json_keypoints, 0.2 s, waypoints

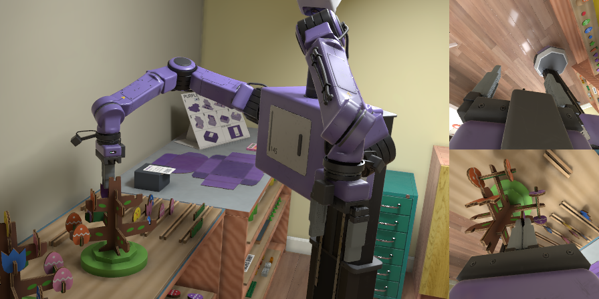R 535 -292 1012, -1 0 -100, 3 -100 0, 6. L 333 484 1149, 0 0 -100, 0 -100 0, 94. Base. Camera 923 1194 1560, -44 -86 -27, -90 44 6
{"right": {"points": [535.2, -292.3, 1131.7, 534.2, -279.5, 1011.7, 534.9, -305.1, 1011.7]}, "left": {"points": [332.8, 483.9, 1269.0, 332.8, 426.9, 1149.1, 332.8, 540.9, 1149.0]}, "base": [0.0, 0.0, 0.000]}

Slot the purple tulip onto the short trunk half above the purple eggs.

{"right": {"points": [535.3, -292.2, 1130.6, 534.1, -270.5, 1010.6, 535.3, -314.1, 1010.6]}, "left": {"points": [332.9, 483.2, 1269.3, 333.0, 426.2, 1149.3, 333.0, 540.2, 1149.3]}}
